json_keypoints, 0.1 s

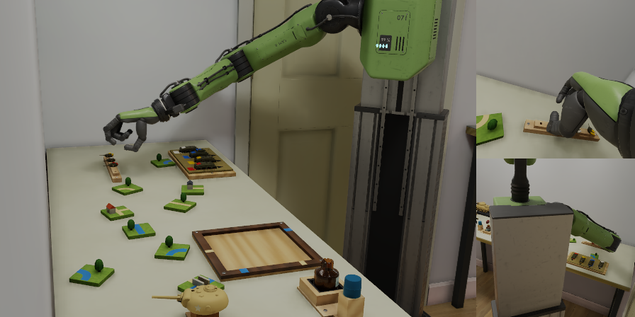R 476 -612 78, 38 -23 -90, 43 -82 39, 11, tips 17 29 106, 17 65 108, 6 43 74, -10 40 66. Base. Camera 1634 300 463, -87 -42 -27, -44 90 3
{"arm": {"points": [430.9, -584.2, 186.0, 469.8, -599.5, 72.5, 482.9, -624.4, 84.4], "thumb": [17.4, 28.6, 106.2], "index": [17.5, 65.2, 107.7], "middle": [6.3, 43.1, 74.5], "ring": [-10.0, 40.2, 66.0]}, "base": [0.0, 0.0, 0.000]}

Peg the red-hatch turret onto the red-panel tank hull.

{"arm": {"points": [431.1, -591.0, 187.8, 468.9, -608.2, 74.2, 477.7, -635.5, 85.4], "thumb": [17.4, 28.6, 106.1], "index": [17.8, 65.4, 107.8], "middle": [6.3, 43.1, 74.6], "ring": [-10.0, 40.3, 65.4]}}
